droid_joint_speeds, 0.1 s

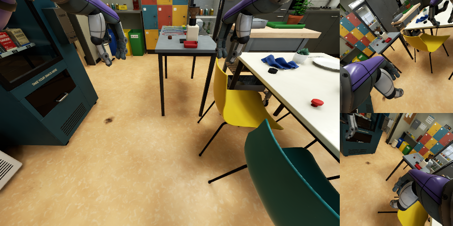R joints 149 49 -84 101 -92 79 -146, 575 -154 276, 0 0 -100, 94 34 0, 24, tips 15 27 124, 24 66 125, 6 66 125, -10 40 66. L joints 129 44 -55 104 77 -96 35, 559 146 277, 0 0 -100, -94 34 0, 33, tips 15 -22 124, 23 -71 126, 6 -71 125, -10 -41 66. Torso joints 252. Base. Head 0 43. Camera 216 1 399, 73 0 -68, 0 -100 0

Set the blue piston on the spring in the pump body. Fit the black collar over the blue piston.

[0.01, -0.01, 0.00, 0.00, 0.00, 0.00, 0.01, 0.75, 0.000, 0.000, 0.000, 0.000, 0.000, 0.000, 0.000, 0.000, 0.000, 0.000, 0.000, 0.000, 0.00, 0.01, 0.00, 0.01, 0.00, 0.00, 0.00, 0.65, 0.000, 0.000, 0.000, 0.000, 0.000, 0.000, 0.000, 0.000, 0.000, 0.000, 0.000, 0.000, 0.000, 0.257, 0.140, -0.36, 0.00, 0.00]
